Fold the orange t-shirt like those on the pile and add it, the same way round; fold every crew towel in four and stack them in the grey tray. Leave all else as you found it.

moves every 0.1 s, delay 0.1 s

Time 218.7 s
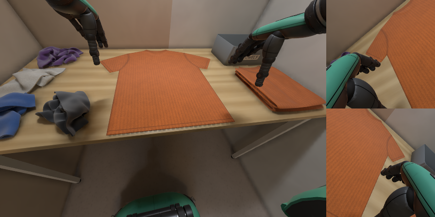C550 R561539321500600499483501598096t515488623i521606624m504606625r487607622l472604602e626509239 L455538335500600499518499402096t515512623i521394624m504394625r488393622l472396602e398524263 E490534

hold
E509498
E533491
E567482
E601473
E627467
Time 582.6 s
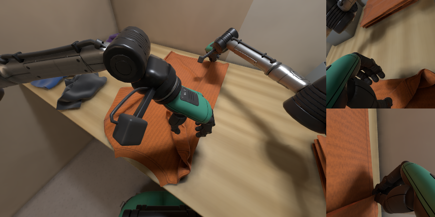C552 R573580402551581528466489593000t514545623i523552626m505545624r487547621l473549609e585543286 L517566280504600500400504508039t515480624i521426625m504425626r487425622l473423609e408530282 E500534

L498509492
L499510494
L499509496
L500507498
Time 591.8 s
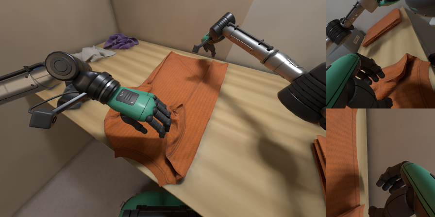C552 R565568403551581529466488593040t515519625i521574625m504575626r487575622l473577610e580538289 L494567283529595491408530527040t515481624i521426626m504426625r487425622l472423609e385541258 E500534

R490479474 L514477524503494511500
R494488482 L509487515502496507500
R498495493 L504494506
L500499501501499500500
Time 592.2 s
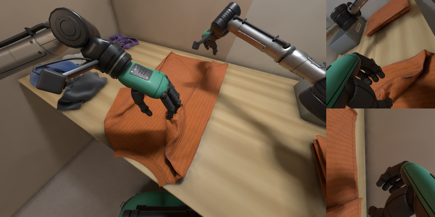C551 R562562395551581529466488593040t515519625i521574625m504575626r487575622l473577610e588536286 L498560292517598496404517521040t515481624i521426626m504426625r487425622l472423609e393535269 E500534

hold
hold
L505500500500500501500
R500500499 L510501500500499502500
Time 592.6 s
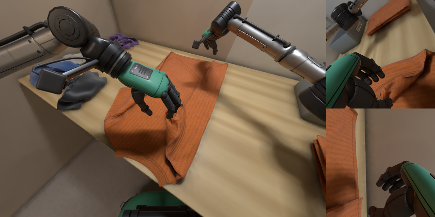C551 R562562395551581528466489593040t515519625i521574625m504575626r487575622l473577610e588536286 L498560292517598496404517521040t515481624i521426626m504426625r487425622l472423609e393535269 E500534

L516503501501498504500
L521505502501498505500
L522507502501497506500e521491518
L520509501501497506500e518491515
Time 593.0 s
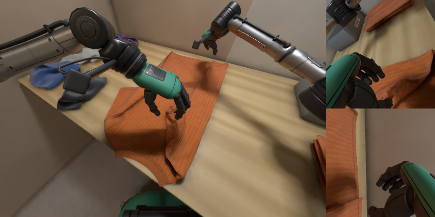C551 R562562395551581528466489593040t515519625i521574625m504575626r487575622l473577610e588536286 L505562293511599497402511519040t515481624i521426626m504426625r487425622l472423609e398534274 E500534

L517512500502497506500
L515515499502497506500
L511514499501497505500
L506510499501498503500
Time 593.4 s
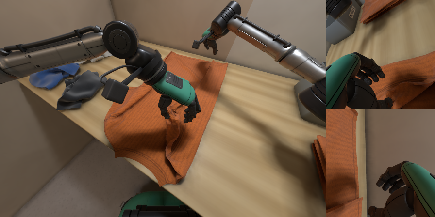C552 R562562394551581528466489593040t515519625i521574625m504575626r487575622l473577610e588536286 L511566293503600499401503515040t515481624i521426626m504426625r487425622l472423609e406531280 E500534

L502505500
hold
hold
hold
L500499499
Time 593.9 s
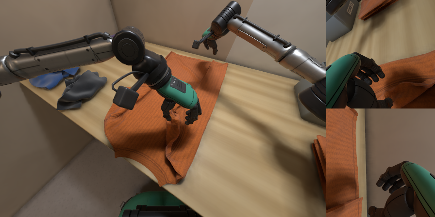C551 R562562395551581528466489593040t515519625i521574625m504575626r487575622l473577610e588536286 L512569293500600500401500513040t515481624i521426626m504426625r487425622l472423609e407531281 E500534

R500499499500499500500 L500498499500499500500
R501497497 L500496500
R501496495500499501500 L499495500501498500500
R501496494499499502500 L498493500501498500500
R500496493 L498492500501498499500
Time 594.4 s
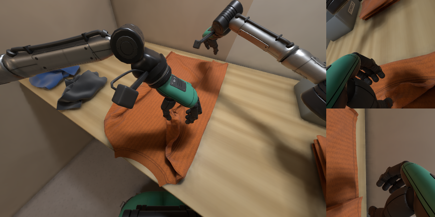C552 R562561394551581529465489593040t515519625i521574625m504575626r487575622l473577610e589536285 L512568293500600500401500512040t515481624i521426626m504426625r487425622l472423609e407530281 E500534

R500494491499498502500 L497490501501497499500
R501493489499498502500 L496489501501496499500
R501492487498498502500 L495487501502496500500
R500492486498498502500 L493486502502496500500
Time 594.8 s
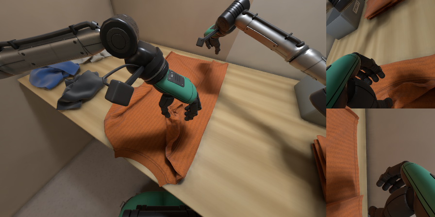C552 R562559390547583529463489592040t515519625i521574625m504575626r487575622l473577610e593536283 L511564293501600502400501507040t515481624i521426626m504426625r487425622l472423609e405529280 E500534

R498491484498497503500 L491485504502495499500e491490493
R497491482497497504500 L489485505502494499500
R496491481497496504500 L488485506502494499500
R495492480497496503500 L487487506502494499500
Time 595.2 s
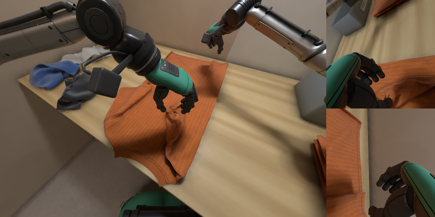C552 R561556384543586528460490591040t515519625i521574625m504575626r487575622l473577610e598536281 L508559295502600505400502500040t515481624i521426626m504426625r487425622l472423609e402525277 E500534

R494493480497497503500 L486489507502494499500
R492494480497497504500e510496492 L486491507502494499500
R491495479497497504500 L485493508503492500500
R490495479497496503500 L484494508504490501500
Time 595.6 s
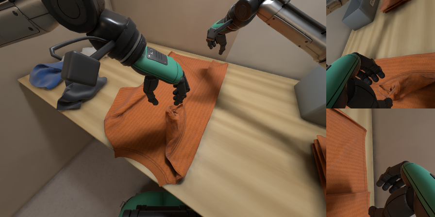C551 R559553375537589527456491589040t515519625i521574625m504575626r487575622l473577610e602535277 L502554298503600508400503492040t515481624i521426626m504426625r487425622l472423609e397524273 E500534

R488497479497495503500 L483495509504489502500
R488498479496495504500 L481495511504488502500
R487499478495494504500 L480496513503488503500
R485499478495494504500 L478496514503488503500
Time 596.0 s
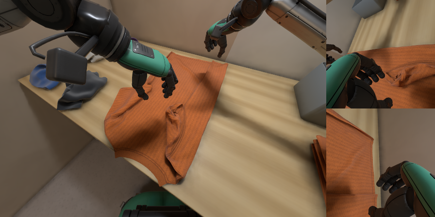C551 R554552367531591526451493587040t515519625i521574625m504575626r487575622l473577610e605535275 L495552302499599514403502477040t515481624i521426626m504426625r487425622l472423609e393523269 E500534

R484498477495494503500 L476496515504489502500
R483498476495494503500 L474496516504489502500
R481498476495494504500 L472496517504488502500
R480499476495494504500 L471496519504488502500e491496486
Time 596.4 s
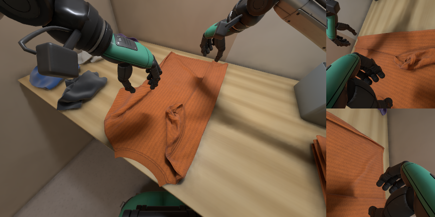C551 R547552357525594522443496582040t515519625i521574625m504575626r487575622l473577610e607536273 L485551309494598518408501461040t515481624i521426626m504426625r487425622l472423609e388522264 E500534

R479499475495494504500e503498498 L470496520504488502500
R478499474496494504500 L469497521504488502500
R477498474496494504500 L467497522504488503500
R475499473495493503500 L465498523504489503500
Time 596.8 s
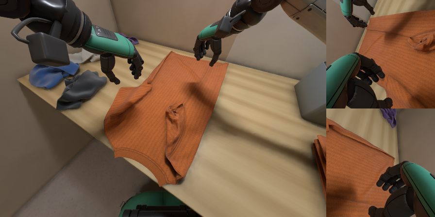C552 R539551347518597518437498577040t515519625i521574625m504575626r487575622l473577610e608535272 L473549317488597522416501446040t515481624i521426626m504426625r487425622l472423609e384521258 E500534

R473499473495493503500 L464497525504489502500
R472499473495494504500 L462497526504488502500
R472499473495494504500 L461498527504488502500
R471499472495494504500 L460499527504488503500
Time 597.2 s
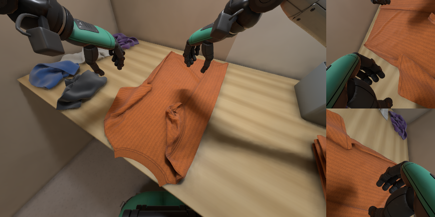C552 R528551335512598513430499571040t515519625i521574625m504575626r487575622l473577610e607535273 L458548327481595524426502433040t515481624i521426626m504426625r487425622l472423609e382523253 E500534

R470499472495494503500 L459499528504489503500
R470499472496494503500 L459498528504489502500e497500494
R470499474496494503500 L461498527504490502500e499499497
R472500476496495503500 L464498525503490502500e499499498
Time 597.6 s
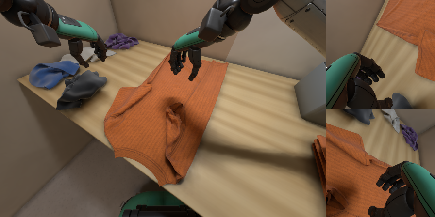C552 R516551324507599508424500565040t515519625i521574625m504575626r487575622l473577610e603536276 L441548339474593525437503422040t515481624i521426626m504426625r487425622l472423609e380524250 E500534

R475500479496496503500 L468500522503491502500
R478500481497496503500 L471499520503493501500
R480500483498496502500 L474500518503494501500
R483499485498497502500 L478499515502495501500
